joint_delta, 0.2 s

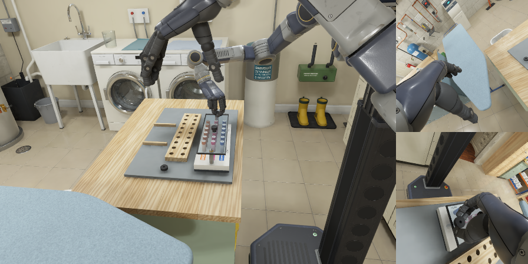R joints 46 53 -75 67 83 -105 -116, 420 -225 111, -1 0 -100, -73 68 1, 22, tips 15 27 125, 24 64 126, 6 64 126, -10 40 66, -21 39 59. L joints 81 90 -48 106 87 -96 23, 420 362 471, 0 0 -100, -100 0 0, 96, tips 15 12 123, 21 -106 124, 4 -106 125, -13 -107 122, -28 -104 102. Torso joints 685. Base. Camera 321 816 627, 15 -85 -50, -99 -15 -5

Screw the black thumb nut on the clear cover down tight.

R500500501499500501501484t501517495i499493498m499492497r500500497l500500497 B500500500
